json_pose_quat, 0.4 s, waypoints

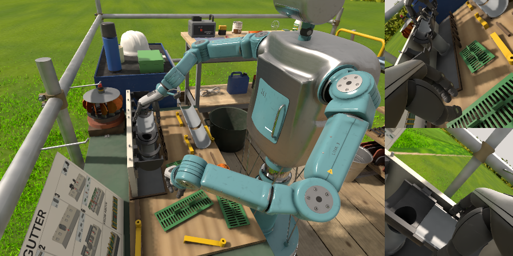R 584 -205 918, 16 11 -98, 99 -1 16, 62, tips 15 -6 124, 15 99 126, 6 43 75. L 522 160 856, -1 -2 -100, -33 94 -1, 16, tips 15 -31 124, 24 -63 125, 6 -62 125. Base. Camera 615 650 1456, -23 -79 -57, -97 25 4
{"right": {"position": [0.584, -0.205, 0.918], "rotation": [0.018, 0.704, 0.703, 0.099], "gripper": 0.062, "thumb": [0.015, -0.006, 0.124], "index": [0.015, 0.099, 0.126], "middle": [0.006, 0.043, 0.075]}, "left": {"position": [0.522, 0.160, 0.856], "rotation": [0.004, 0.169, -0.986, 0.007], "gripper": 0.016, "thumb": [0.015, -0.031, 0.124], "index": [0.024, -0.063, 0.125], "middle": [0.006, -0.062, 0.125]}, "base": [0.000, 0.000, 0.000]}

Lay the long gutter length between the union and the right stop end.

{"right": {"position": [0.547, -0.268, 0.938], "thumb": [0.016, -0.007, 0.124], "index": [0.015, 0.100, 0.126], "middle": [0.006, 0.043, 0.074]}, "left": {"position": [0.522, 0.161, 0.856], "index": [0.024, -0.061, 0.126], "middle": [0.006, -0.061, 0.125]}}
